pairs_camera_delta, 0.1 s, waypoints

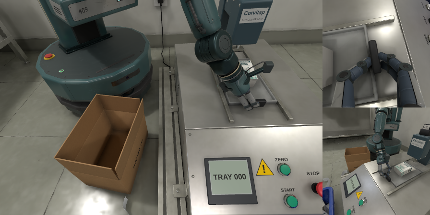R 277 -17 499, 68 55 48, -14 74 -66, 10, tips 0 -14 121, 10 9 123, -10 11 123. Camera 614, -5 -67 -74

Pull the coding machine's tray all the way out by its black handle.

position x=+0 y=+39 z=-35 rotation rx=-0.1 ry=+0.9 rz=+0.2 grip=-10 thumb thumb_x=+0 thumb_y=+27 thumb_z=-16 index index_x=+0 index_y=-21 index_z=-11 middle middle_x=+0 middle_y=-22 middle_z=-12
